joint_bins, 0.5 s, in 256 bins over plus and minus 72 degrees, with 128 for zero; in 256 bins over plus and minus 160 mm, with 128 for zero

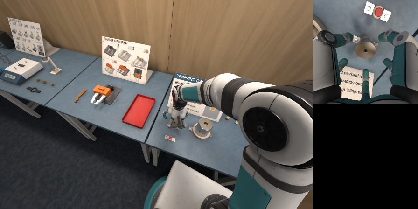R joints -43 19 119 -1 42 -21, 391 312 79, 1 -1 -100, 43 90 0, 95, tips 0 -56 146, 52 -17 146, 32 45 146, -33 45 147, -53 -17 147. Torso joints 593. Base. Camera 6 226 750, 52 29 -80, 49 -87 0

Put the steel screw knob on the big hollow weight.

128 132 129 128 123 128 135 128 133 128 122 129 128 125 123 128 132 123 128 133 130 128 128 128 128 128
